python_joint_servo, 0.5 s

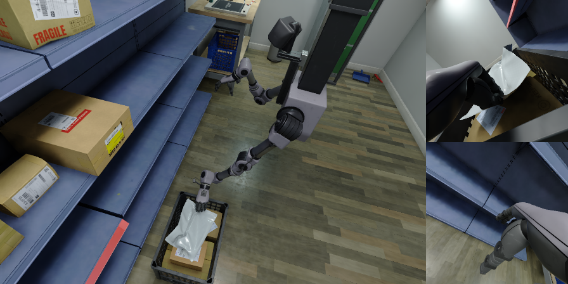R joints 28 25 127 -153 114 -164, 468 -225 727, 0 0 -100, 100 0 0, 96, tips 15 -12 123, 26 105 124, 5 106 125, -16 106 122, -40 102 103. L joints 19 0 17 -68 -75 144, 367 434 267, -7 47 -88, 15 -87 -48, 0, tips 12 -36 126, 20 -48 125, 5 -50 126, -11 -47 121, -28 -49 110. Torso joints 117. Base. Camera 171 1054 1586, 17 -67 -72, -93 -34 10
right.servo_j([0.487, 0.438, 2.220, -2.663, 1.997, -2.855])
right.gripper.move(0.096)
right.move_thumb(0.015, -0.012, 0.123)
right.move_index(0.026, 0.105, 0.124)
right.move_middle(0.005, 0.106, 0.125)
right.move_ring(-0.016, 0.106, 0.122)
right.move_little(-0.040, 0.102, 0.103)
left.servo_j([0.329, 0.005, 0.291, -1.185, -1.312, 2.510])
left.gripper.move(0.000)
left.move_thumb(0.012, -0.036, 0.126)
left.move_index(0.020, -0.048, 0.125)
left.move_middle(0.005, -0.050, 0.126)
left.move_ring(-0.011, -0.047, 0.121)
left.move_little(-0.028, -0.049, 0.110)
torso.move(0.117)
base.move(0.000, 0.000, 0.000)

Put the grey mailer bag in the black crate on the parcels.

left.servo_j([0.338, 0.006, 0.276, -1.186, -1.308, 2.515])
left.move_thumb(0.016, -0.048, 0.122)
left.move_index(0.020, -0.045, 0.123)
left.move_middle(0.005, -0.047, 0.124)
left.move_ring(-0.011, -0.048, 0.122)
left.move_little(-0.029, -0.049, 0.110)
